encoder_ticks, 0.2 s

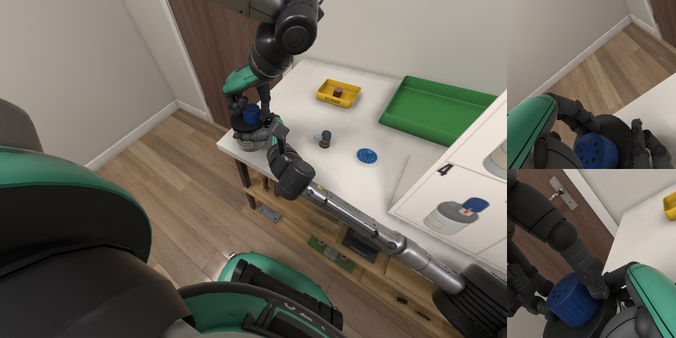R joints 51 14 -74 108 -19 -46 140, 466 225 70, 18 95 -25, 98 -18 0, 84, tips 15 -3 124, 21 99 126, 4 91 126, -13 92 122, -28 94 107. L joints -35 144 51 117 96 -98 147, 462 210 119, 0 0 -100, -17 -99 0, 49, tips 15 -15 124, 24 -79 126, 6 -79 126, -10 -40 66, -22 -39 60. Torso joints 167. Base. Head 26 46. Camera 166 35 394, 45 30 -84, 42 -90 -10
2623,2203,1204,3278,1833,1525,3642,84,15,-3,124,21,99,126,4,91,126,-13,92,122,-28,94,107,1652,3686,2629,3384,3135,932,3725,49,15,-15,124,24,-79,126,6,-79,126,-10,-40,66,-22,-39,60,167,0,0,2048,2341,2570

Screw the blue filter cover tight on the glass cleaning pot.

2624,2203,1204,3279,1836,1523,3641,69,18,48,118,20,82,129,4,79,125,-12,87,122,-28,94,107,1652,3687,2629,3384,3135,932,3724,39,15,-20,124,24,-75,126,6,-73,126,-10,-40,66,-21,-39,60,167,0,0,2048,2340,2569
